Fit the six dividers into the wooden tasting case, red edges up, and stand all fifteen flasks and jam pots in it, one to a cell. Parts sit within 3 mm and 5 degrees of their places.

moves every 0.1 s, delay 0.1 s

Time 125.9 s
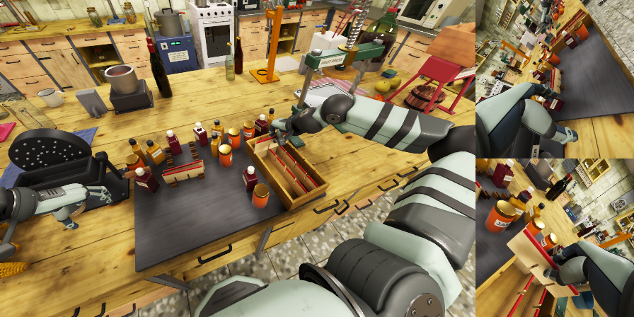C550 R539618369495599509457490590000t513533605i520546606m505546606r491535549e605562298 L407605296500600501441501419070t512502605i520420605m506419605r492466555e413510232 E479550

R513512498
R504506499
R501501499501500500500
hold
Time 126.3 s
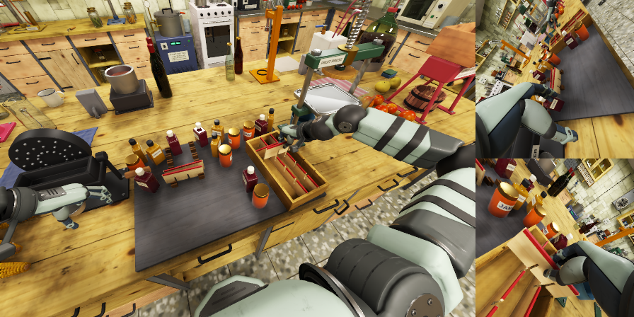C550 R545622369496600508456491589000t513533605i520546606m505546606r491535549e607565296 L407605296500600501441501419070t512502605i520420605m506419605r492466555e413511232 E479550

hold
hold
hold
R498499499
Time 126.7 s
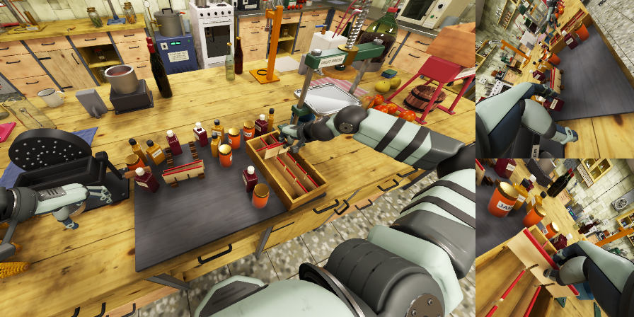C550 R545622369496599509456490589000t513533605i520546606m505546606r491535549e607565296 L407605296500600501441501419070t512502605i520420605m506419605r492466555e413510232 E479550

R497499499
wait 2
R500499498
hold
R500500499
